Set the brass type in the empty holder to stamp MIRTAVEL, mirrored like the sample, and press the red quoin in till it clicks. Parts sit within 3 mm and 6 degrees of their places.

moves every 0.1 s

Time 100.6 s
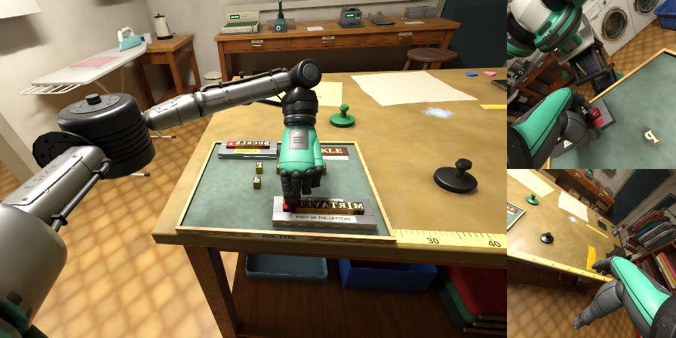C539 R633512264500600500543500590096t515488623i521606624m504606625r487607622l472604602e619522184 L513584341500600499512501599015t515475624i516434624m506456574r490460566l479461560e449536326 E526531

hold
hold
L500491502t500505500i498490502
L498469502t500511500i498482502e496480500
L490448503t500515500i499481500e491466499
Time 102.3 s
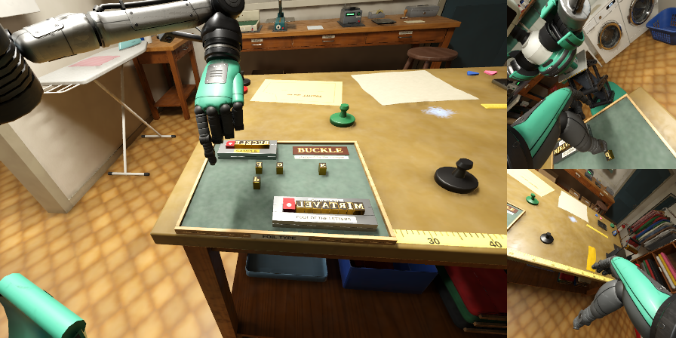C539 R633511264500600500543500590096t515488623i521606624m504606625r487607622l472604602e619522183 L480556348499600500512500599054t515500625i515406625m506456574r490460566l479461560e426510317 E526531

hold
hold
hold
hold
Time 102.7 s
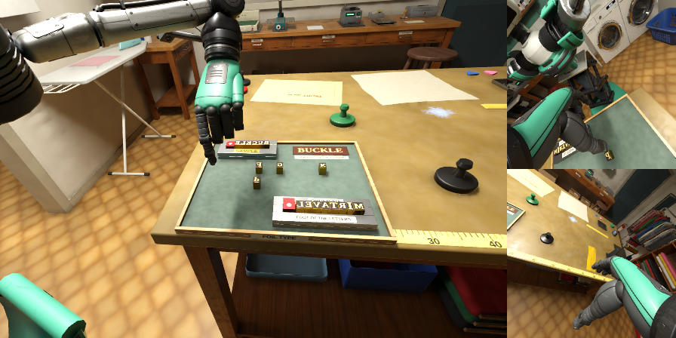C539 R633511264500600500543500590096t515488623i521606624m504606625r487607622l472604602e619522183 L480556348499600500512500599054t515500625i515406625m506456574r490460566l479461560e426510317 E526531

done
